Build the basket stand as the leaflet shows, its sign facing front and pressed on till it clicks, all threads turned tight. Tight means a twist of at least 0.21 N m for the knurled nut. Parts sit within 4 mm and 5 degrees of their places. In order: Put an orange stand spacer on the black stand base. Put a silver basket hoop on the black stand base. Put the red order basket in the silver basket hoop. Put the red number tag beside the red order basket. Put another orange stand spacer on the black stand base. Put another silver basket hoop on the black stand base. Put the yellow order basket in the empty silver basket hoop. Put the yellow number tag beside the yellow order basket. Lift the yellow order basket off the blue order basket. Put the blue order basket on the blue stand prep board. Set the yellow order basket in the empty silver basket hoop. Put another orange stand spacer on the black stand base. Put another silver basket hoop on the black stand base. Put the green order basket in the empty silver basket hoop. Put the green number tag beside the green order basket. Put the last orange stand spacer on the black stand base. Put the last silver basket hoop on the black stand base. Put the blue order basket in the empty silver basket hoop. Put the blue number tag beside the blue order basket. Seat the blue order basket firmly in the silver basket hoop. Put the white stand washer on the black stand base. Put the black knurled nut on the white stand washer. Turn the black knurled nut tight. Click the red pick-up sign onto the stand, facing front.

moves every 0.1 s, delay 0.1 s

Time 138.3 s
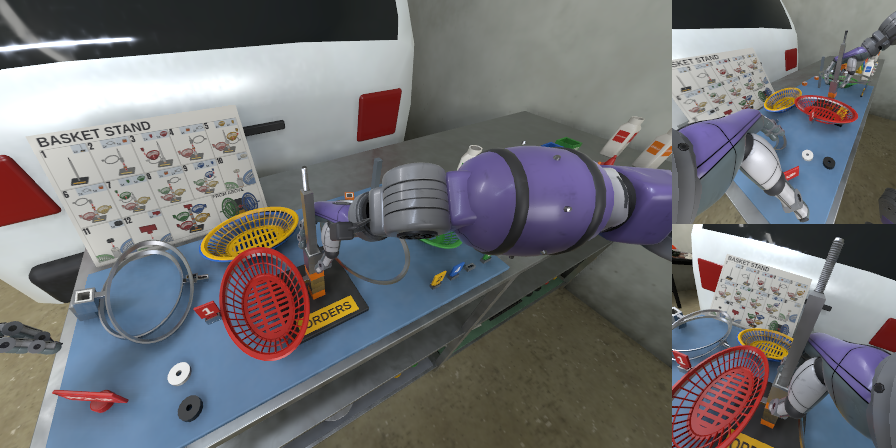C544 R486584319466594492456492590040t515519625i524574626m507574626r490540566e589539293 L404580264549587492484500401096t515512623i524395624m506394625r490460568e381511177 E489544

R505490501 L508503516500500501500t500489501i500514501m500511500
R511484503 L514506528499499503500t500489501i500514500m500512500
R517478506 L520508540499499504500t500487500i500511500m500512500
R524477510498499500500 L523509546499499504500t500487500i500512500m500512500
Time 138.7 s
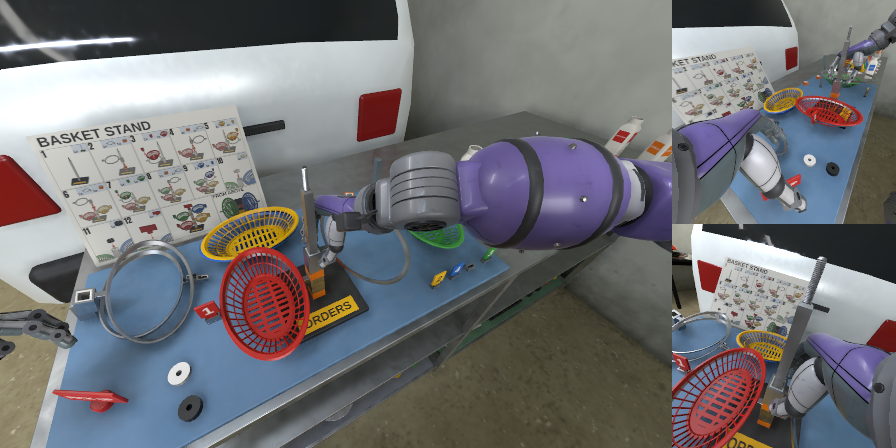C544 R488580320466594492456492590040t515519625i524574626m507574626r490540566e591537292 L407581271547588492484499401082t515503624i524408625m506403625r490460566e378513183 E489544

R532480515497498499500 L525510548499498505500t500487500i500513500m500512500
R538485514497497499500 L524509547500497506500t500487500i500512500m500512500
R543490507496496500500e527490471 L524508548501496507500t500488500i500512500m500512500
R544496496496495502500 L524507548501494509500t500490500i500512500m500512500
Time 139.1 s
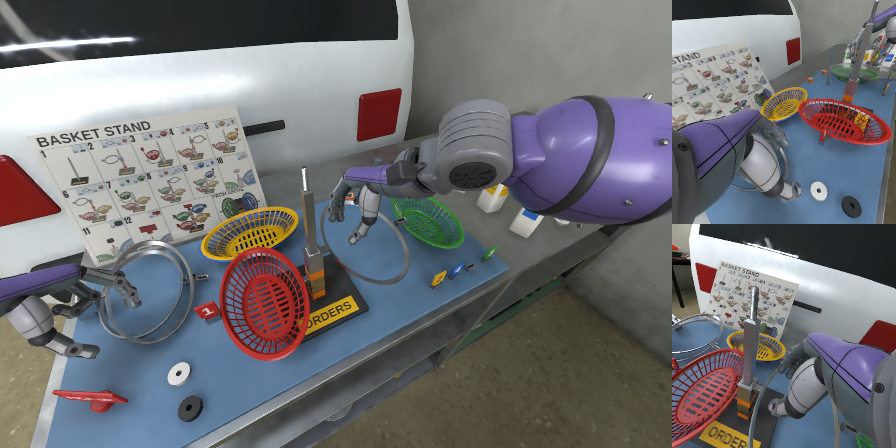C544 R499573324467594489454495589040t515519625i524574626m507574626r490540566e601532284 L416585289542590490486496401057t515490624i524421625m506416625r490460566e371528202 E489544

R544501483496494504500 L524506549502493511500t500491500i500505500m500512500e508546556
R544504474497494505500 L525506549502492513500t500491500i500505500m500505500e514539560
R544505470497495505500 L526505549503491515500t500495500i500503500m500505500e521533563
R544506471497496505500 L525504549504490516500t500497500m500504500e527527562
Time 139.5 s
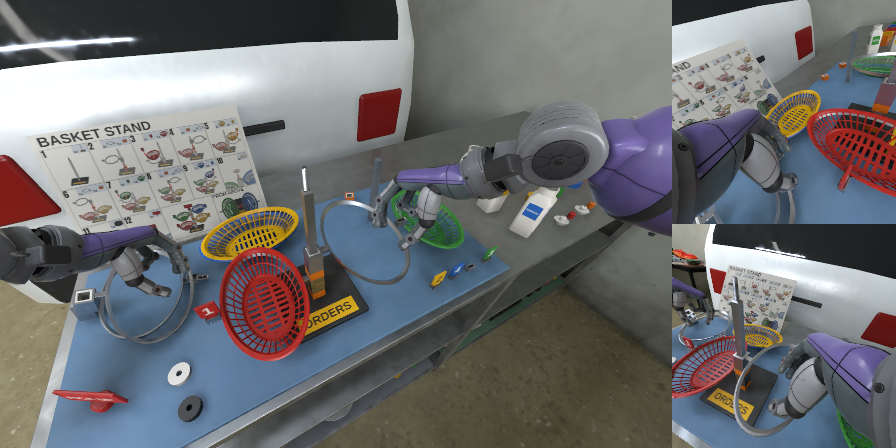C544 R521571318464591480447497585040t515519625i524574626m506574626r490540566e614530265 L428589313529596496496496400030t515476624i524432625m506432625r490460566e374549226 E489544

R545507472497497504500 L525504549504489517500m500502500e533521562
R546508474497498503500 L521509540503491514500t501491498i499505499m500505498r500500498
R547510476497500502500 L514518525502495510500t500499500i500501500m500501500r500501500
R548511478497501500500e503497455 L506519512501497506500t500493498i500503499m500504499r500500499
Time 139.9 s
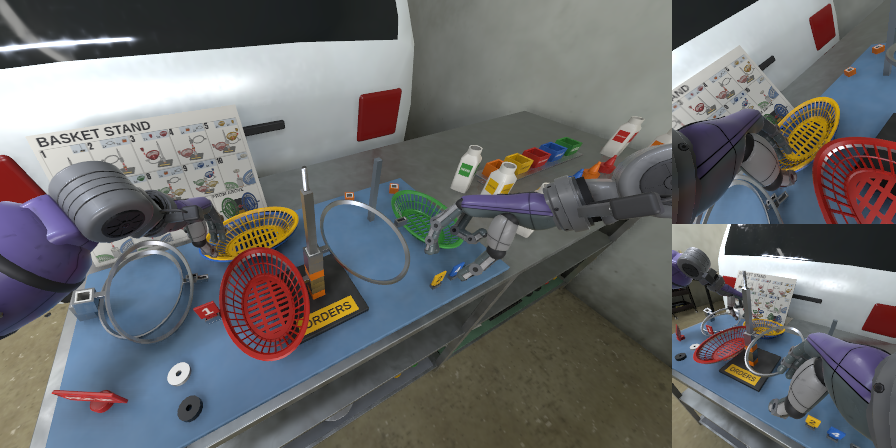C544 R540574306459588476444497583040t515519625i524574626m506574626r490540566e621528240 L437591333508600503511502401022t515472624i524436625m506435625r490460566e387558251 E489544

R548512479497502500500e500500458 L502511504t499502501i500497501m500499501r500500501
R543511482498503500500 Li500498500
R534509486498503499500
R521505492
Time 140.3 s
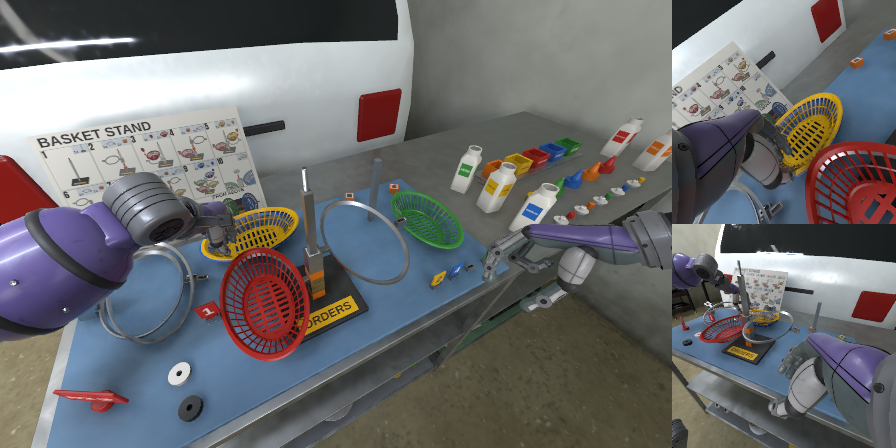C544 R560579297457587475447498585040t515519625i524574626m506574626r490540566e621528221 L439597336503600504514503401019t515470624i523436625m506436625r490460566e391561254 E489544

R508502497
hold
hold
L500504500
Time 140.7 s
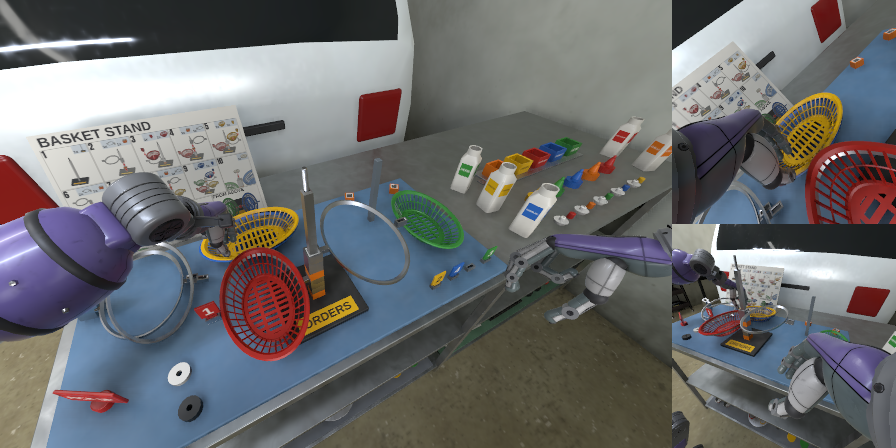C544 R566580295457587474448500586040t515519625i524574626m506574626r490540566e621527217 L439597336503600504514503401021t515471624i523435625m506436625r490460566e391561254 E489544

L499509501501501500500
L499515501501502499500
L500519500
L501518500
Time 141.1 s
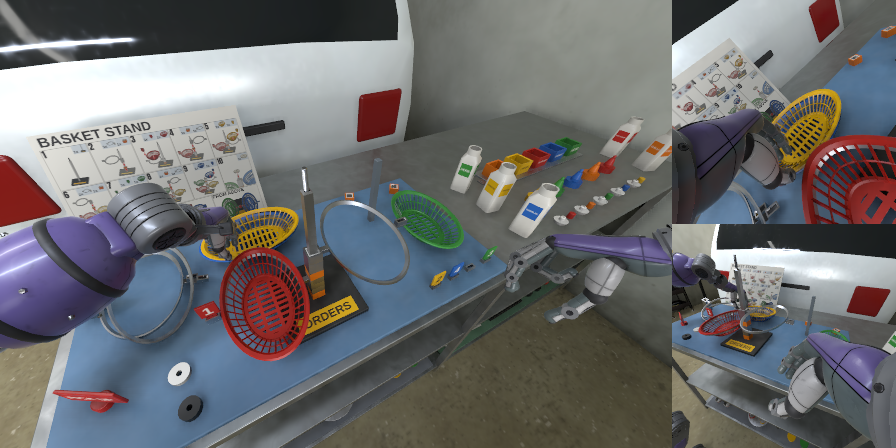C544 R566580295457587474448500585040t515519625i524574626m506574626r490540566e621527218 L439602337503600505512504401021t515471624i523435625m506436625r490460566e391562253 E489544

L500514501501501500500
L500511501
L500507500
hold
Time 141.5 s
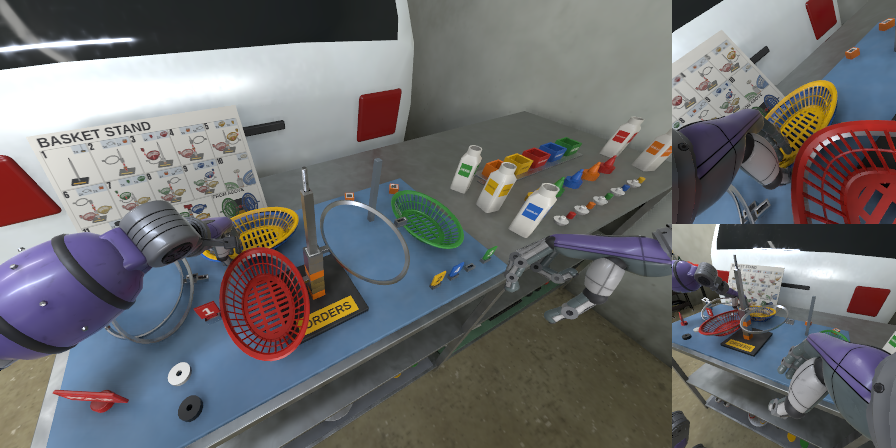C544 R566580295457587474448500585040t515519625i524574626m506574626r490540566e621527218 L439607337504600505511505401021t515471624i523435625m506436625r490460566e392565251 E489544

hold
L500500500
hold
Lt500497500i500502500m500503500
Lt500494500i500504500m500505500
hold
Lt500495500i500504500m500505500
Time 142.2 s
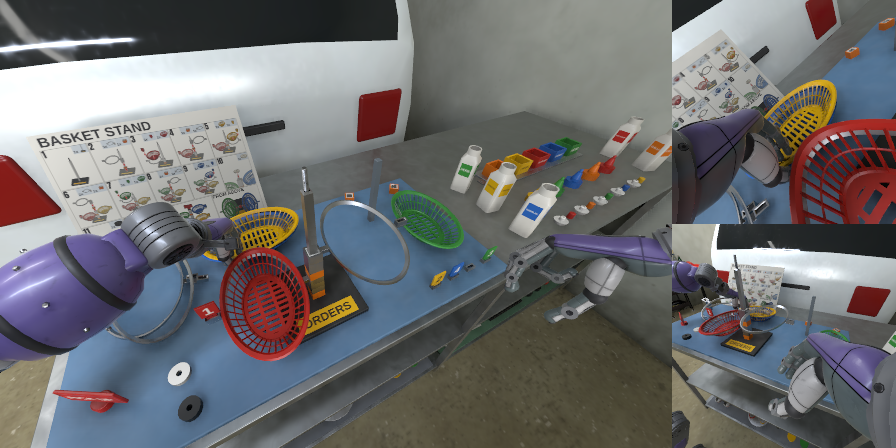C544 R566580295457587474448500585040t515519625i524574626m506574626r490540566e621527218 L439608337504600505511505401014t515467625i524438625m506439625r490460566e392566251 E489544

Lt500495500i500504500m501500500
Lt500500499i500504501
Lt500500499i500504500m500500499
Lt500496499i500501500m500503499
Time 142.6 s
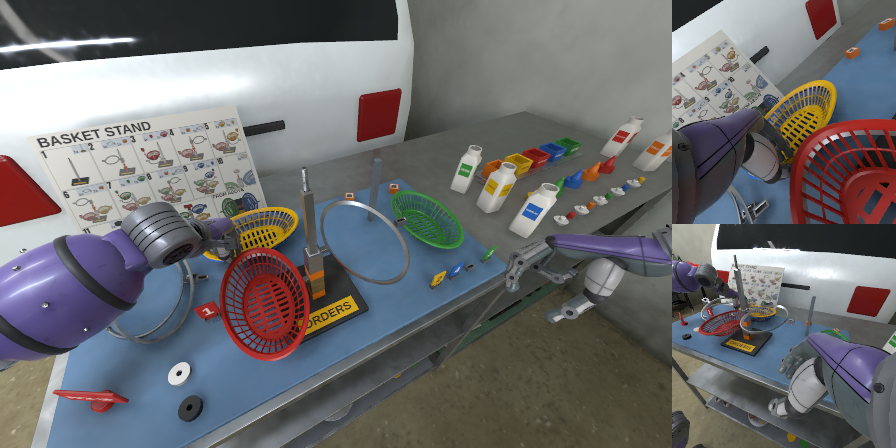C544 R566580295457587474448500585040t515519625i524574626m506574626r490540566e621527218 L439608337504600506511505401010t515465625i524441626m507439626r490460566e392566251 E489544

Lt501487497i499503498m499506498r500500498
Lt502479493i498506496m499509496r500500497
Lt503475490i498510495m499511495
Li499509497r500500497
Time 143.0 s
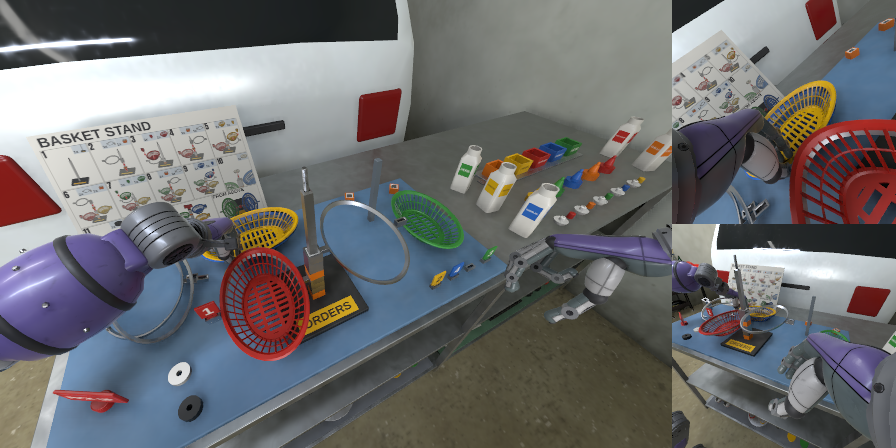C544 R566580295457587474448500585040t515519625i524574626m506574626r490540566e621527218 L439607337504600506511505401007t515464624i523443624m506441625r490460564e392566251 E489544

Lr500500497
Lt502477491
L500500500r500500497
L500496500
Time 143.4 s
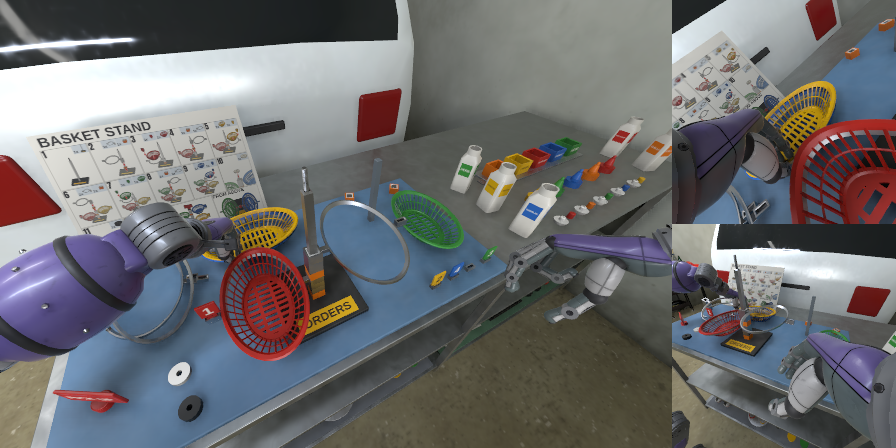C544 R566580295457587474448500585040t515519625i524574626m506574626r490540566e621527218 L439607337503600506511506401006t515463624i524444625m506441625r490460561e392566251 E489544

L500490500r500499497
L500483500500500500500
L500478500502500500500t502479491m499511495r500499498
L500478499505499500500i498508496r500499498
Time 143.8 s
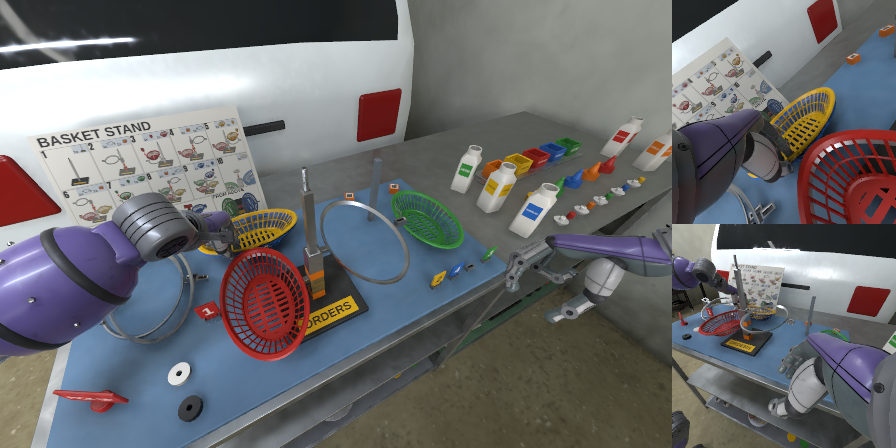C544 R566580295457587474448500585040t515519625i524574626m506574626r490540566e621527218 L439602337503600507511506401003t516461624i524443625m506443624r490459557e391564252 E489544

L500479498509499501500t501481492i498509496m500509496r500499499e493494495
L500483497512499502500i498510496r500499499
R500500500 L501484497515500502500t500483493
L501484498517500502500m499510495r500499500
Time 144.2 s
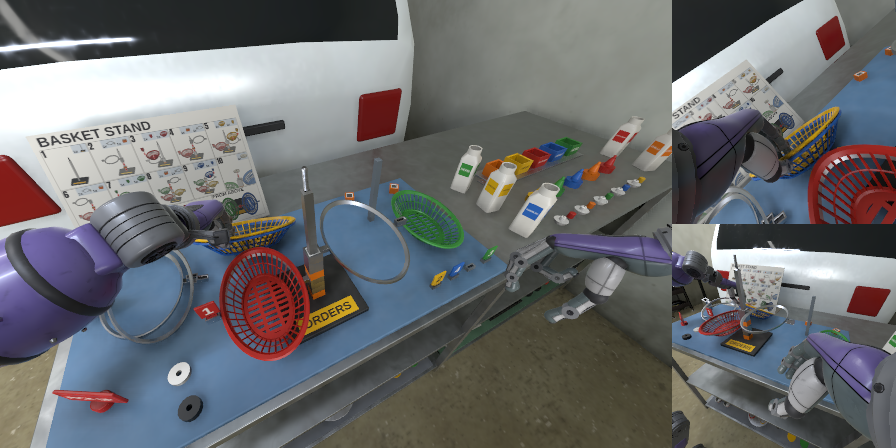C544 R566580295457587474448500585040t515519625i524574626m506574626r490540566e621527218 L439593336501598522512521403002t516459623i523442625m506443625r490458556e388562249 E489544

L500485497518499502500r500499500
L500485497518499502500
L501486497518499502500t500484494
L501486497518499502500
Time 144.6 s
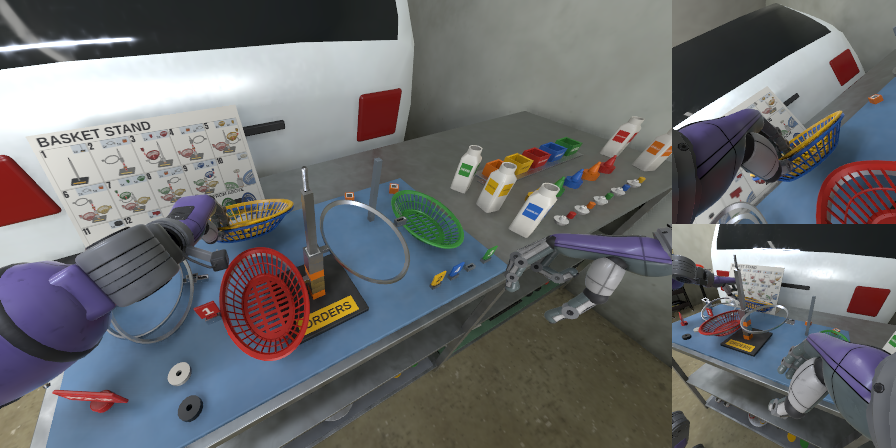C544 R566580295457587474448500585040t515519625i524574626m506574626r490540566e621527218 L439587336499590544512544411001t516459623i524442625m506443625r490457556e386565243 E489544

L501487498517500502500e499506488
L500490499513500502500
L500493499509500501500t499484493
L500496499506499500500
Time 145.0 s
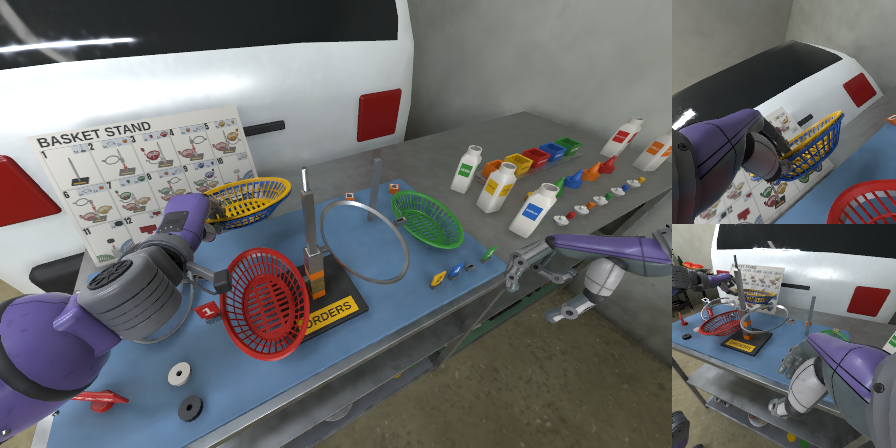C544 R566580295457587474448500585040t515519625i524574626m506574626r490540566e621527218 L439581336496576565511565425001t516459623i524442625m506443625r490457556e386568238 E489544

Lt499485493
L500500500500500500500m500511494
hold
Lt500485494
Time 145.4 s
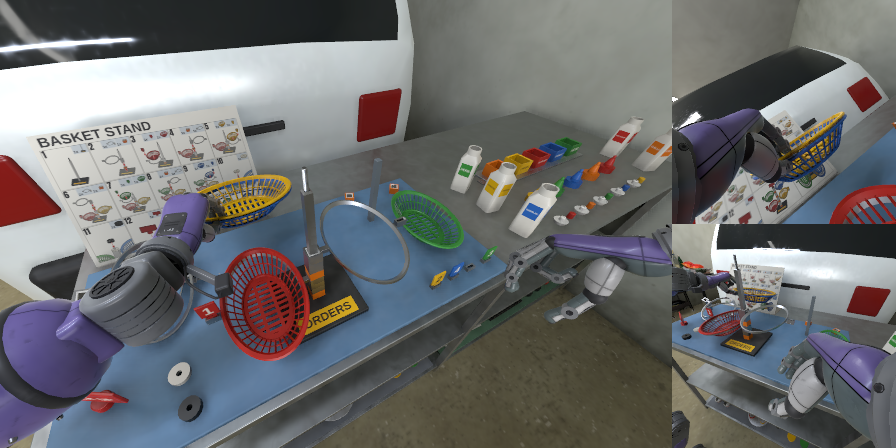C544 R566580295457587474448500585040t515519625i524574626m506574626r490540566e621527218 L439580336495574568511568427001t515459623i523443625m506443625r490457556e386569237 E489544

hold
Lt499485494
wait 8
Li498510496
Lt499485495
Lm499511494
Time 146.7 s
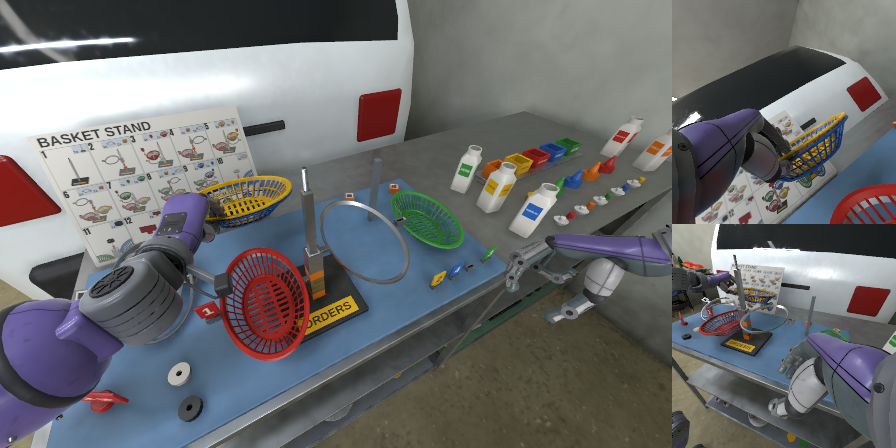C544 R566580295457587474448500585040t515519625i524574626m506574626r490540566e621527218 L439580336495574567511567427001t515459623i523443625m507443625r490457556e386569237 E489544

hold
Lt500485494
hold
hold
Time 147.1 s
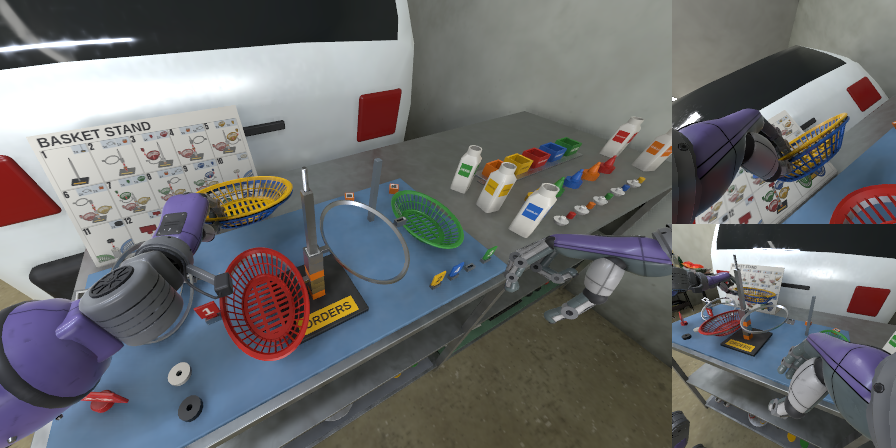C544 R566580295457587474448500585040t515519625i524574626m506574626r490540566e621527218 L439580336495574567511567427002t515460624i523444625m507443625r490457556e386569237 E489544

L501491501500504500500t501481492i498511495m498513493
L502482502499508500500t501477490i498513494m498514492
L502472503499513500500t501476489i498514494m499515492
L504464504498516500500m500515492
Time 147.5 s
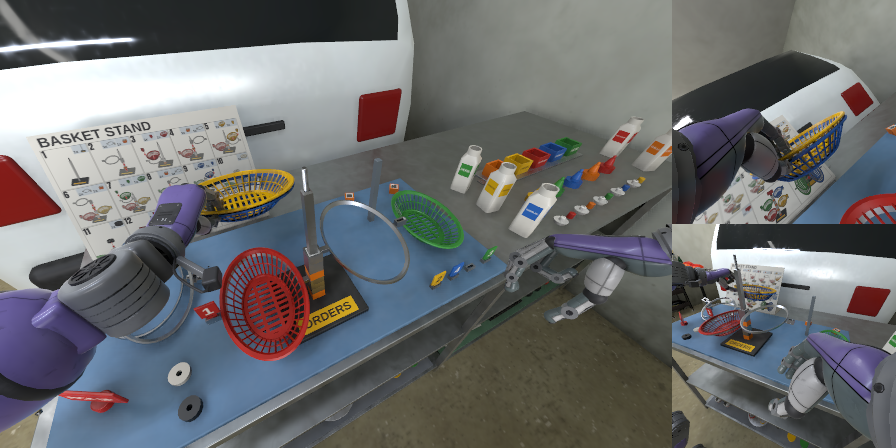C544 R566580295457587474448500585040t515519625i524574626m506574626r490540566e621527218 L440575337501574567505567426001t514460623i523444624m505443624r490457556e384566237 E489544

L504460504498518500500t502476489
L504461504498519500500e486462500
L506462504498519499500e489463502
L509466504498518499500m498516491
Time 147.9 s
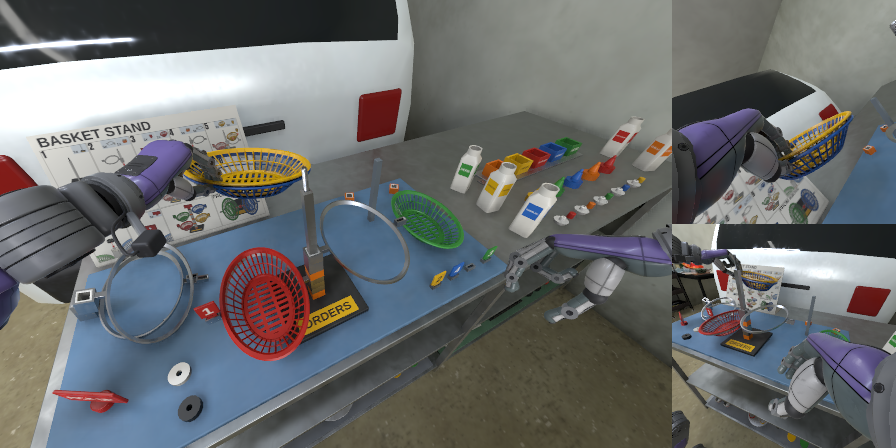C544 R566580295457587474448500585040t515519625i524574626m506574626r490540566e621527218 L443558338518576562484564425001t514460624i524445624m507443625r490457556e378551237 E489544

L514472504499518499500
L519479504500518499500
L524487504500518499500
L529493504500517499500t504474488
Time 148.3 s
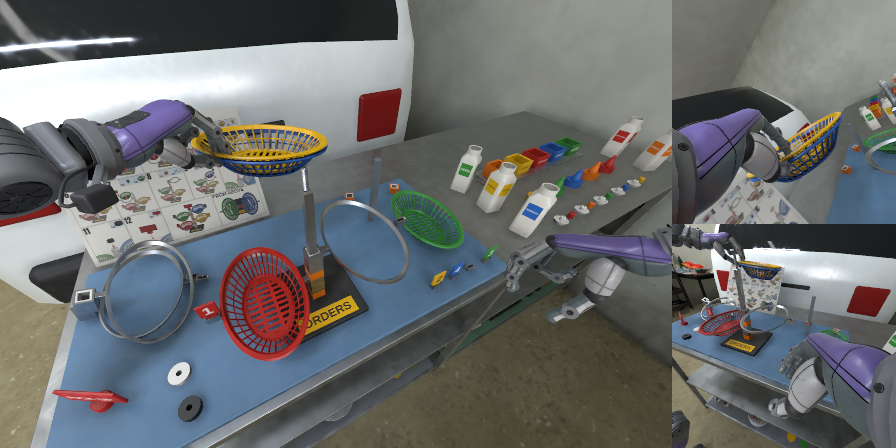C544 R566580295457587474448500585040t515519625i524574626m506574626r490540566e621527218 L450547339534577554465563431001t513461624i524445624m501445624r490457556e377540241 E489544

L535501503500517499500
L540507502501517499500t503474488
L541512502501517499500
L539515501501517499500i497514494
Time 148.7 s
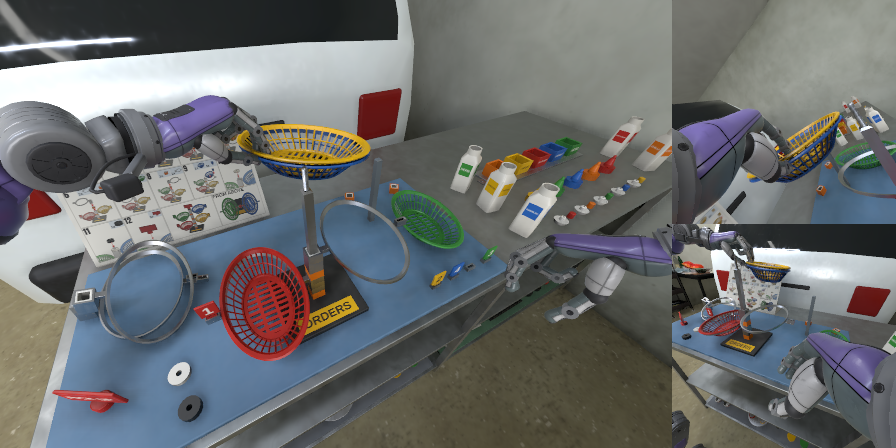C544 R566580295458587474448500585040t515519625i524574626m506574626r490540566e621527218 L464548340546577545451564441001t513461624i524445624m501445624r490457556e381537250 E489544

L534515500501516499500
L530514499501517499500
L524512498501517499500m504515491
L519510497501518500500i496514493
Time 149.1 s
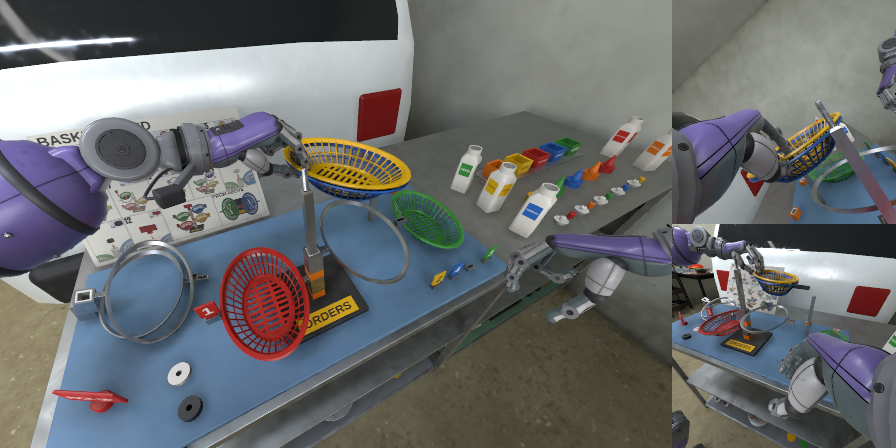C544 R566580295458587474448500585040t515519625i524574626m506574626r490540566e621527218 L481555340558576530437565457001t513461624i524445625m501445624r490457556e389546260 E489544

L512508497501518501500
L508507495500518501500m501514492
L504507495500518500500m500513493e517506513
L501506495500517500500
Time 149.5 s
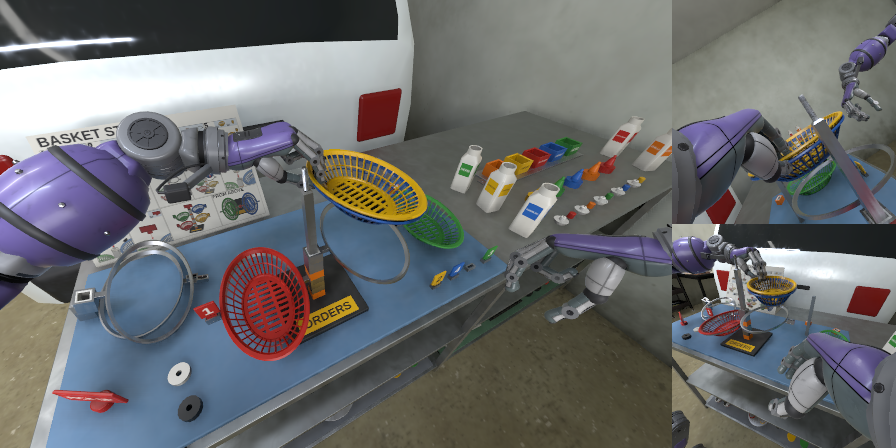C544 R566580295458587474448500585040t515519625i524574626m506574626r490540566e621527218 L487559337563576514428565477001t514461624i522445624m507445624r490457556e399554267 E489544

L501510495500515501500m499513493
L501513496500512501500
L500509498
L500503500500502500500i499513494m497512493
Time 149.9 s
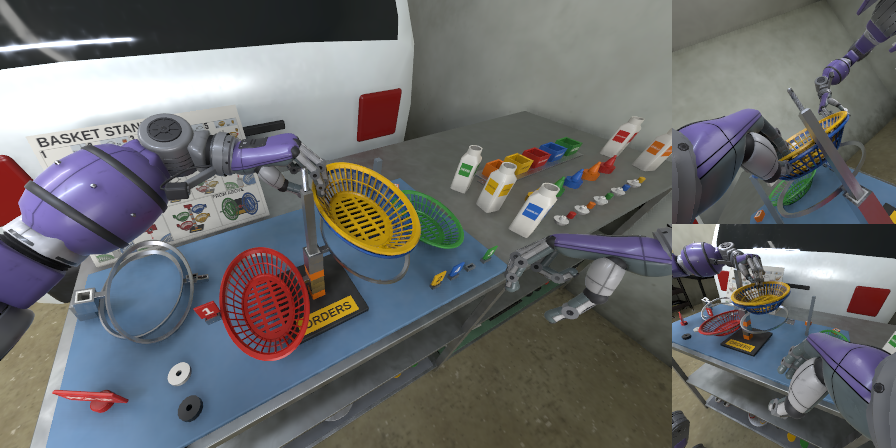C544 R566580295457587474448500585040t515519625i524574626m506574626r490540566e621527218 L487563335565576501424564492001t513460624i522445624m509444624r490457556e405556271 E489544

hold
Lm497513493
Lt504475489m498515492
hold
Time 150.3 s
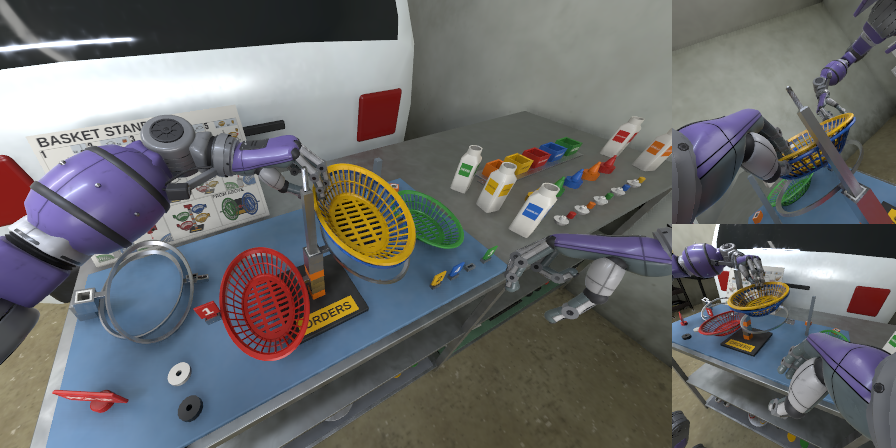C544 R566580295457587474448500585040t515519625i524574626m506574626r490540566e621527218 L487563335565576501424564493001t513460624i524446624m507443625r490457556e406556272 E489544

Lt505475489
Lm502516491
hold
Lt506474488
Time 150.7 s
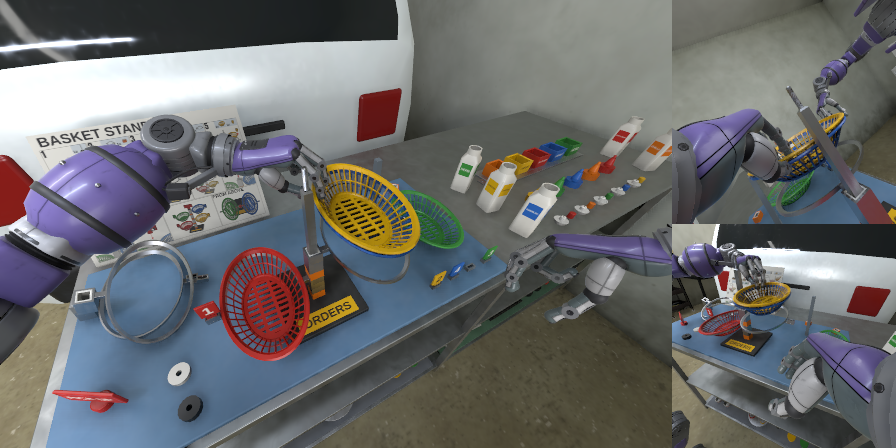C544 R566580295457587474448500585040t515519625i524574626m506574626r490540566e621527218 L487563335564576501424564493001t512461624i523446624m501446624r490457556e406556272 E489544

Lt505473488i497513494
hold
hold
Lt504473488
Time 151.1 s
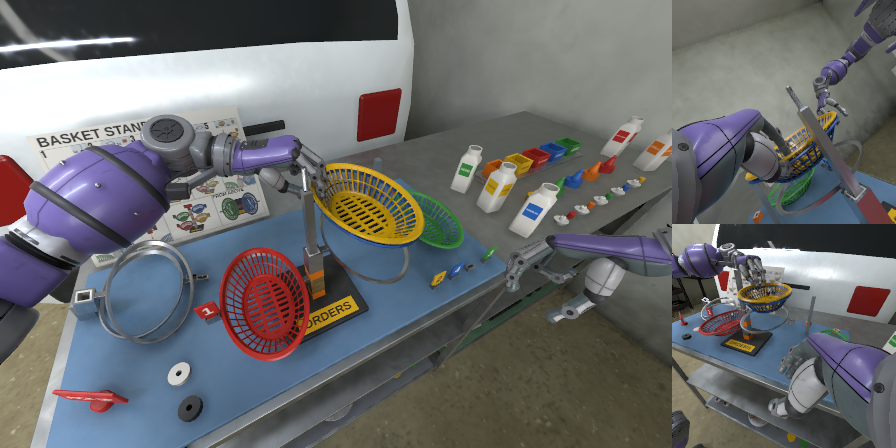C544 R566580295457587474448500585040t515519625i524574626m506574626r490540566e621527218 L487563335564576501424564493001t513462624i522445624m501447623r490457556e406556272 E489544

hold
L502503499501500503500i498514494
L504508498502500507500
L506513497504501512500t503473487m504514491
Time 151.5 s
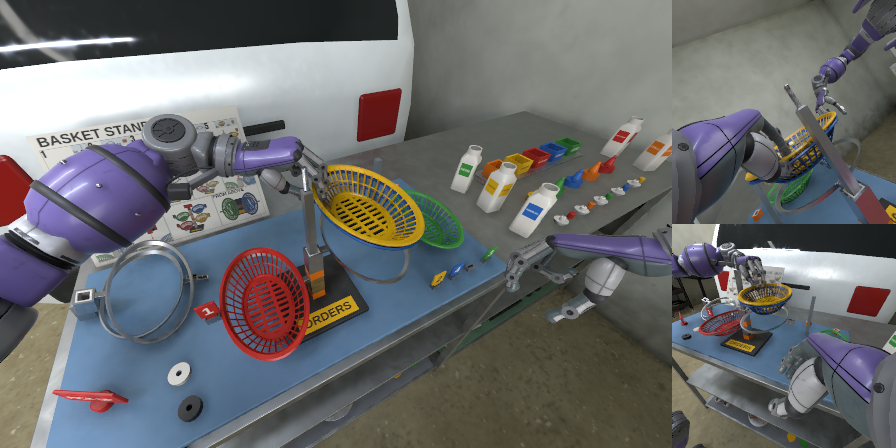C544 R566580295457587474448500585040t515519625i524574626m506574626r490540566e621527218 L488565335562579502422562493001t513462624i523445624m501447623r490457556e406556272 E489544

L508517496505501515500
L509518495505501516500
L509518495504501517500m502513492
L508516497502501517500t503473488m502512493e504481509
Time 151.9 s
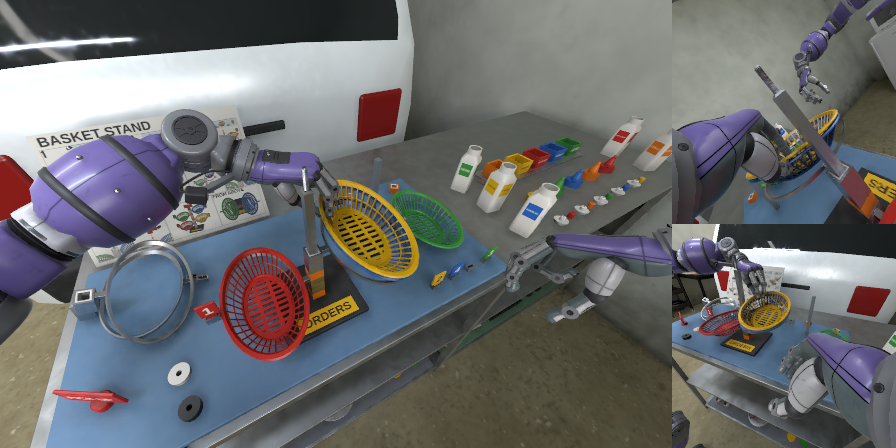C544 R566580295457587474448500585040t515519625i524574626m506574626r490540566e621527218 L490572333543590507410543498001t513462624i523446624m504446623r490457556e406552273 E489544

L507513498500501518500
L505510499499500518500t503471487i498512494m500510495
L504509500498500517500i498510495m498506497
L503507500498500514500i498509496
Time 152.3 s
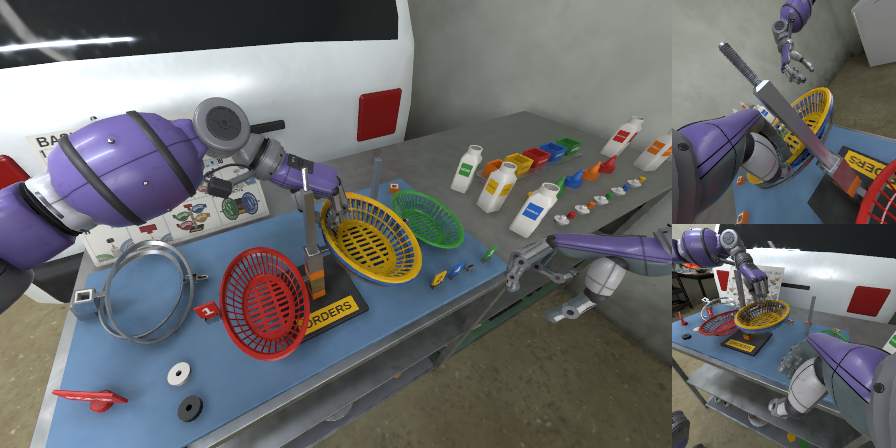C544 R566580295457587474448500585040t515519625i524574626m506574626r490540566e621527218 L492578333518598506402518499002t514465625i523448623m507447623r490457556e409543278 E489544

L503505500498500511500m499508496
L502504499499500507500
L501504499
hold
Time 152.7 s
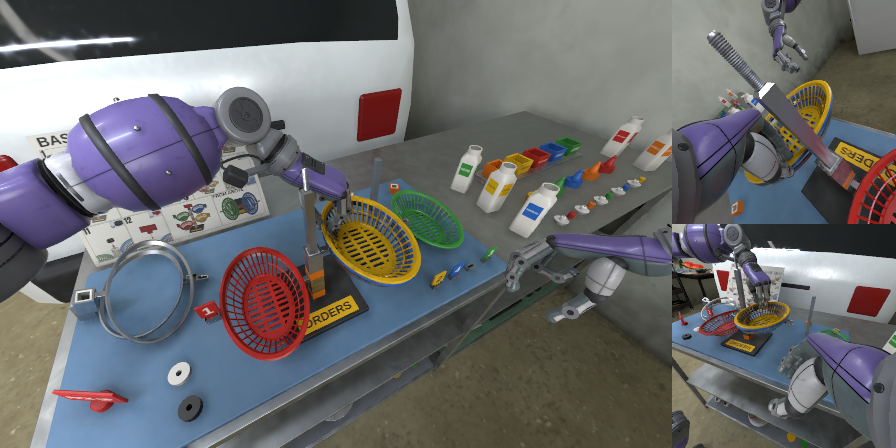C544 R566580295458587474448500585040t515519625i524574626m506574626r490540566e621527218 L492579333506600504400506498004t514465625i522447623m506446623r490457556e414539281 E489544

hold
L500503499502498501500
L501503498504496500500
L501503498503497500500
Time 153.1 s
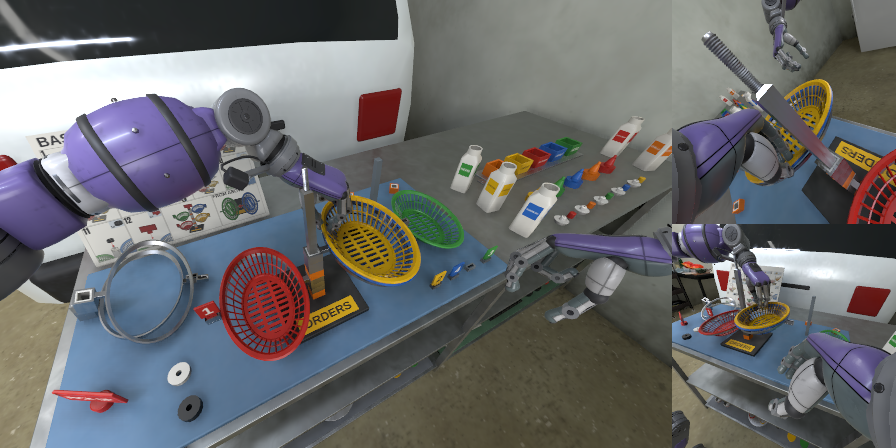C544 R566580295457587474448500585040t515519625i524574626m506574626r490540566e621527218 L492579333505600506400505496004t513465625i522447623m506446623r490457556e413539281 E489544

hold
Lt504467485i499509496
hold
hold
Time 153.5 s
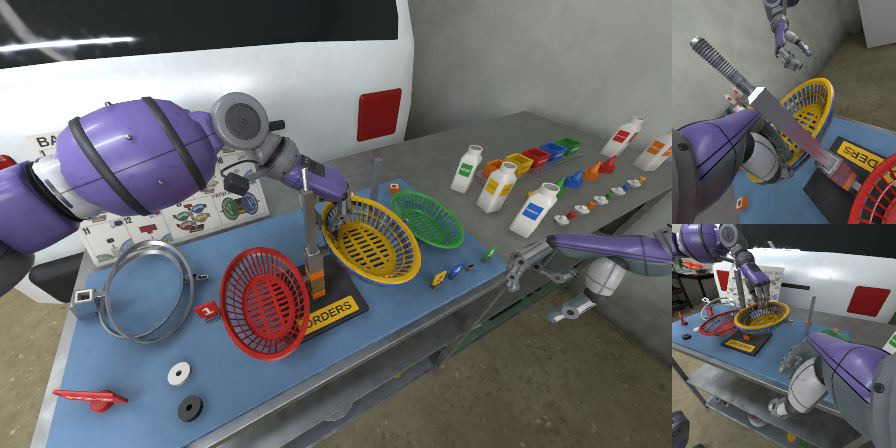C544 R566580295457587474448500585040t515519625i524574626m506574626r490540566e621527218 L492579333506600508400506494004t513465625i522448623m506446623r490457556e412539280 E489544

hold
L500502500t503475490i499506498m500506498
L500501500t501491497i500502499m500502499
L501501499t500501500i500499500m500499500
L501501499t500501500i500499500m500499500
